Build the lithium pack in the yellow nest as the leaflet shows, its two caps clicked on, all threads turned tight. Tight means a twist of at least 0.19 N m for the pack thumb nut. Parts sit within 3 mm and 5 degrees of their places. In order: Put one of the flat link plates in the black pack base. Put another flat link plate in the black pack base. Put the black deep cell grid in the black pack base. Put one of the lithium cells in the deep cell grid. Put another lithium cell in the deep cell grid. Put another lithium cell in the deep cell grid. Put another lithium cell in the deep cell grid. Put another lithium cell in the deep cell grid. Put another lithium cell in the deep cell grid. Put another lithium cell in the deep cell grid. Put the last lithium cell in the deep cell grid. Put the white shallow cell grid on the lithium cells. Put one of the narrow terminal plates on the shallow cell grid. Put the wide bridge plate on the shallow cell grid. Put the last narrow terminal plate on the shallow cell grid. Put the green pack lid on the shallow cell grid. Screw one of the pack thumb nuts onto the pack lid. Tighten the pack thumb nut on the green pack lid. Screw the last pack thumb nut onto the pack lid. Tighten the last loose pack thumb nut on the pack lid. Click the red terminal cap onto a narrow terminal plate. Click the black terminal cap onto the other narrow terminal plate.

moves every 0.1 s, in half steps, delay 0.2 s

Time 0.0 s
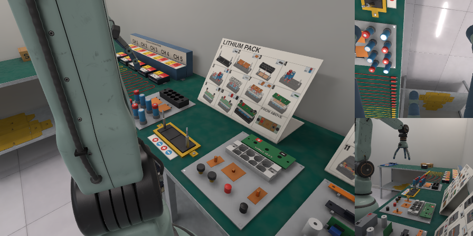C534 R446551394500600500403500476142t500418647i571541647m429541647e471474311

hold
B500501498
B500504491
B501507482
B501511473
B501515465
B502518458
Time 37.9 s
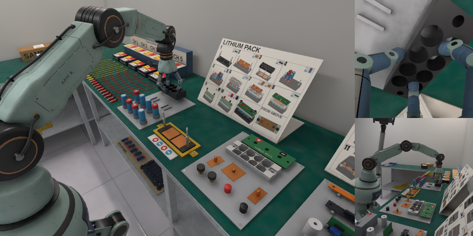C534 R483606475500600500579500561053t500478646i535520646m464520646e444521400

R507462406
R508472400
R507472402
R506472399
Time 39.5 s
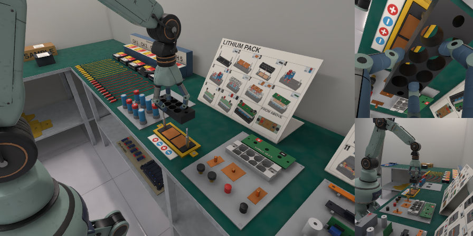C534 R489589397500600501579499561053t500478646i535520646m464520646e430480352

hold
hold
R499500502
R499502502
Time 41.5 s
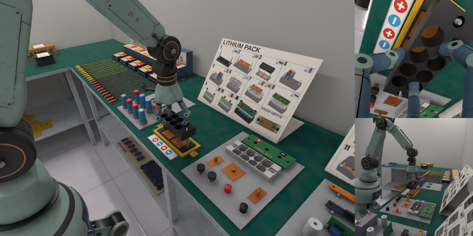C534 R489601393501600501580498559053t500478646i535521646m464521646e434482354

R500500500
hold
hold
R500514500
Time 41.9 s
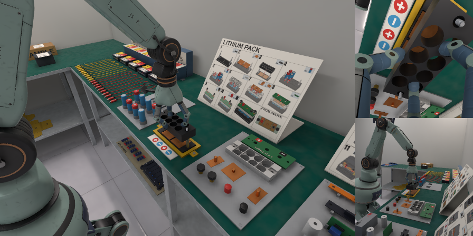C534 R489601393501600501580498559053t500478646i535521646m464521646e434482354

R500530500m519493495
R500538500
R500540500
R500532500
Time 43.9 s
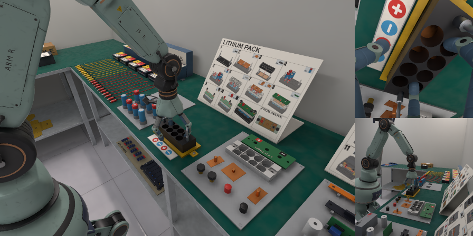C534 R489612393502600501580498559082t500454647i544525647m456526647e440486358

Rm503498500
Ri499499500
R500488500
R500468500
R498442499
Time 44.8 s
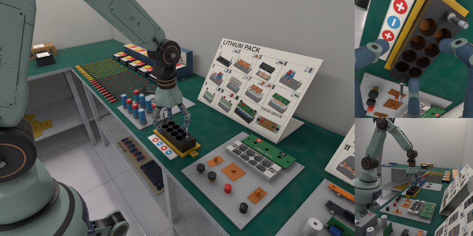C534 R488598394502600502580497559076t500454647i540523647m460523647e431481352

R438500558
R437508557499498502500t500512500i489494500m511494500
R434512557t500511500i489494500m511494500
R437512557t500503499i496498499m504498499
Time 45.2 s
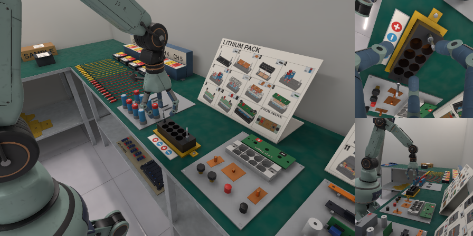C534 R474594406502600501580498560054t500466647i531518647m469518647e427480354

R437512557501500503500t500504499i495497498m505497498
R442510553i498499499m502499499
R456508541t500504499i496497499m504498499
R472504525t500503500
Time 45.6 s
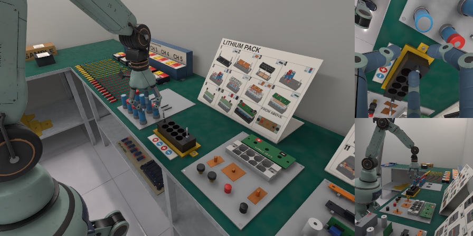C534 R462597417501600500580499560041t500472646i525514646m475514646e426481359

R488502511
Rt500499501i500500501m500500501
Rt500501500i498499500m502499500
Rt500501500i500500501m500500501
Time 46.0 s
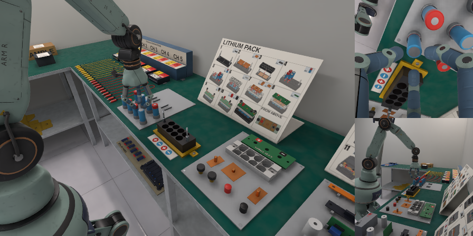C534 R457598422501600500580499560034t500475646i522512645m478513645e426481360

Rt500503499i497499499m502499499
R500502500t500499501i501501501m499501501
R500510500t500498501
R501520498
R501526498
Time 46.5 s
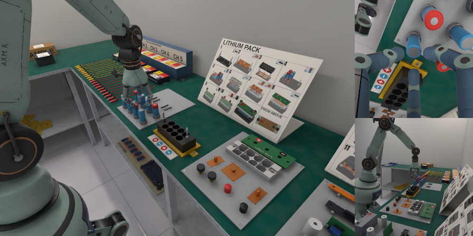C534 R457598422500600501580499560033t500475646i521512646m479513646e426482361

R500528500t500505500i496498500m504497500
R500520500
R500512500t500505500i496498500m504497500
Rt500505500i496497500m504498500
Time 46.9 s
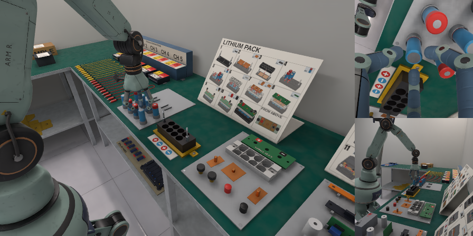C534 R457603422500600500580500560031t500477647i520512647m480512647e428483363

Rt500505500i496497500m504498500
Rt500501500i499500500m505498500
Rt500503498i496498498m504498498
Rt500506497i492495496m507495496
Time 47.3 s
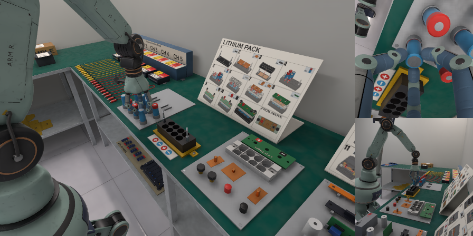C534 R457604422500600501580499560023t500481647i517510647m483510647e428483364

Rt500505498i494497497m504497497
R500496500
R500478500
R500454500
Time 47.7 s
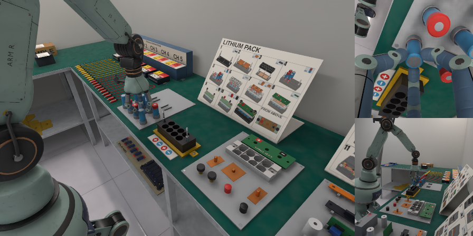C534 R457604422500600501580499560022t500481647i517510647m483509647e428483363

R502428501
R507410497
R527412484t500505498i495495497m506497497
R550424471i494495497m507497497
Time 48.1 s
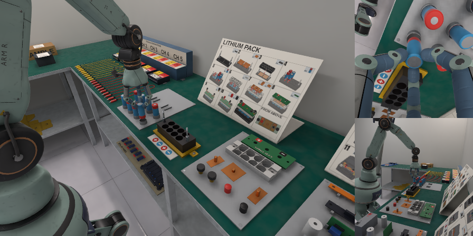C534 R458590421500600501580499560022t500482647i516510647m483509646e424480356

R571458458t500506498m507496497
R582484451497500501500
R587498447
R587502447
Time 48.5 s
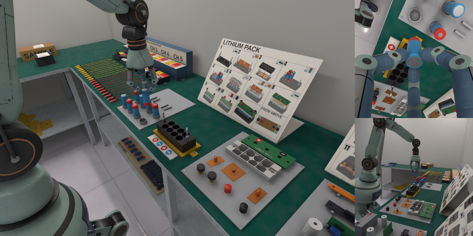C534 R469579414500600501580500560022t500482647i517509646m484509646e424478351

R583508449
R575514456
R546526473
R519534489
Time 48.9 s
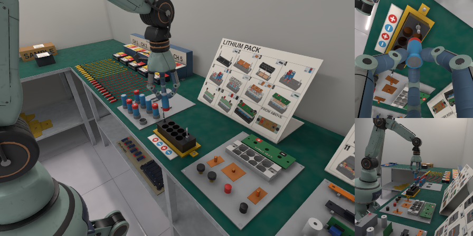C534 R488580403499600500580500560022t500482647i517510646m484509646e430480352

R504526498
hold
hold
hold
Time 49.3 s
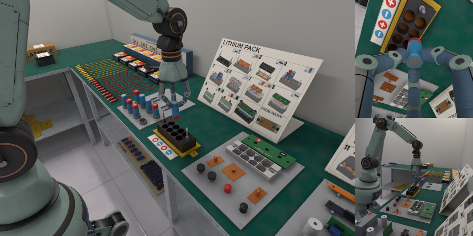C534 R492586401500600500580500560022t500482647i517509646m484509646e432481354

R498516499501500503500
R498534499
R500542500
R500540500
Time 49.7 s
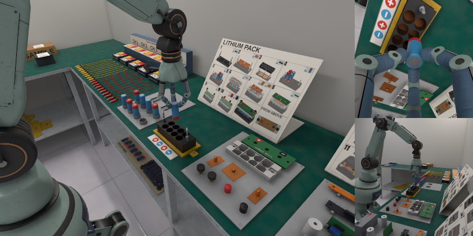C534 R492588400499600500580501560022t500482647i517509646m484509646e434482355

R498530499
R498520499
R500510500
hold
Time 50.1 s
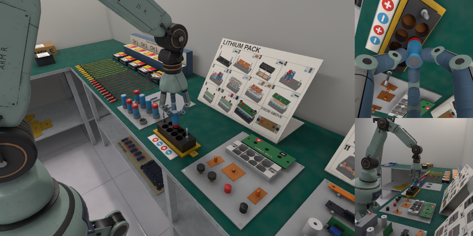C534 R492596400499600500580501560022t500482647i517509646m484509646e436484357

hold
R500498500499500502500
hold
R500500500
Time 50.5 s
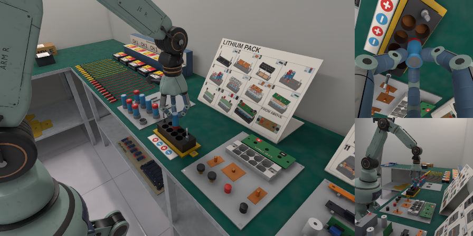C534 R492597400499600500580501560022t500482647i517509646m484509646e437484357

R500502500
R500514500
R500526500
R500530500
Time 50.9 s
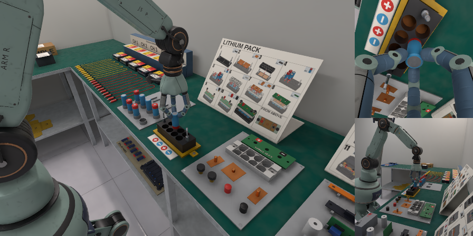C534 R492598400498600500580502560022t500482647i517509646m484509646e437485358

R500524500t500506497m505496498
R498514499
R498504499
hold
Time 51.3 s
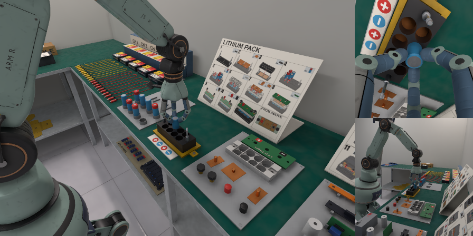C534 R492603400498600499580502560022t500482647i517510646m483509646e439486359

hold
Rt500504498i495497498m505497498
R500500500t500502499i498499499m502499499
Rt500499500i501501500m499501500
Rt500497500i503502500m497502500
Rt500497500
hold
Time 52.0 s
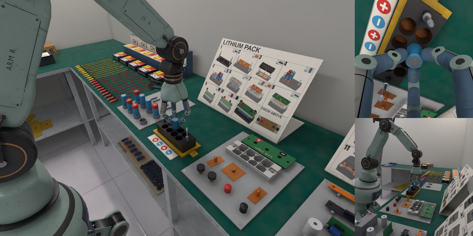C534 R492603400498600500580502560025t500480647i518511647m482510647e439486359

Rt500498500i501500500
Rt500499500
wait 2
R500478500
R498456503
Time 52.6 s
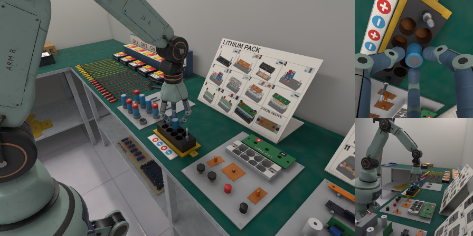C534 R492603400498600500580502560030t500477647i520511647m480511647e439486359

R482454524
R467462547t500497500i503502500m497502500
R457482562500500500500
R451500571501500498500i502501500
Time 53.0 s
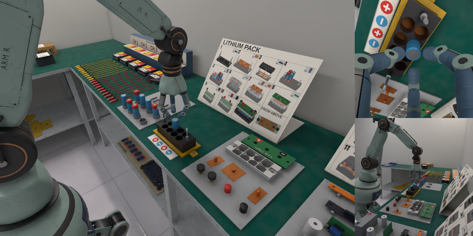C534 R489595404498600500580502560030t500477647i520511647m480511647e435484358

R447510573
R447510573
R448510571
R448508571
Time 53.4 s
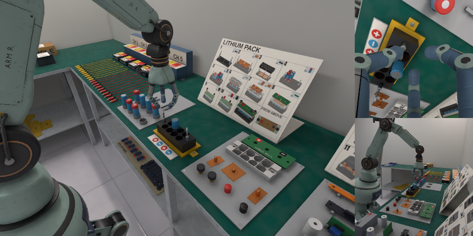C534 R479595419499600500580501560036t500474647i522513647m478513647e433485363

R447508573501500498500
R449510570
R459508559
R470506542
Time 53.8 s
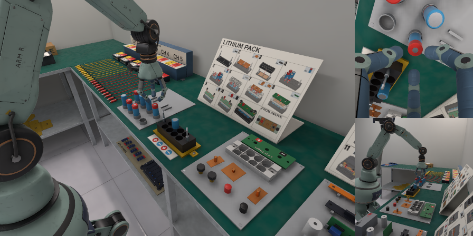C534 R467596435500600499580500560036t500474647i522513647m477513647e432488371

R484502521
R496500507
hold
hold
